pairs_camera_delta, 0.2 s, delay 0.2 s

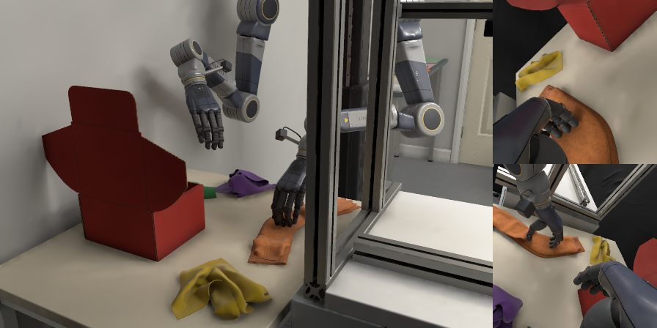R -92 -67 1294, 2 94 34, 41 30 -86, 88, tips 15 -4 125, 21 99 126, 4 98 125, -13 99 122, -28 99 105. L 103 123 1206, 1 95 32, 63 -26 74, 61, tips 15 -9 124, 21 -86 126, 4 -85 125, -12 -84 122, -28 -88 109. Base. Camera 549, -3 -94 -34

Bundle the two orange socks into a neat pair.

R: position x=+0 y=+0 z=+0 grip=-1 thumb thumb_x=+0 thumb_y=+0 thumb_z=+0 index index_x=+0 index_y=+0 index_z=+0 middle middle_x=+0 middle_y=+0 middle_z=+0 ring ring_x=+0 ring_y=+0 ring_z=+0 little little_x=+0 little_y=+0 little_z=+0 | L: position x=+1 y=+5 z=+1 grip=+1 thumb thumb_x=+0 thumb_y=+1 thumb_z=+0 index index_x=+0 index_y=+0 index_z=+0 middle middle_x=+0 middle_y=+0 middle_z=+0 ring ring_x=+0 ring_y=-2 ring_z=+0 little little_x=+0 little_y=+0 little_z=+0 | base forward=+0 left=+0 turn_left=+0.0
